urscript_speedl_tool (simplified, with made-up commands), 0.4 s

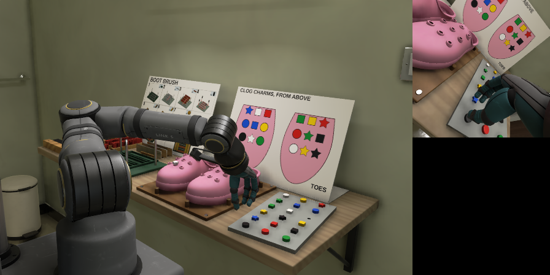R 95 366 833, -1 100 0, 70 0 71, 24, tips 13 21 105, 20 58 106, 6 58 105. Base. Camera 420, 1 24 97, 100 -3 0

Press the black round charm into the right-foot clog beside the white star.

speedl(in_tool([-0.015, -0.002, 0.073, 0.00, 0.01, -0.03]), a=5)
rq_move(179)
set_thumb([0.000, 0.000, 0.000])
set_index([0.000, 0.000, 0.000])
set_middle([0.000, 0.000, 0.000])
set_base([0.000, 0.000, 0.000])
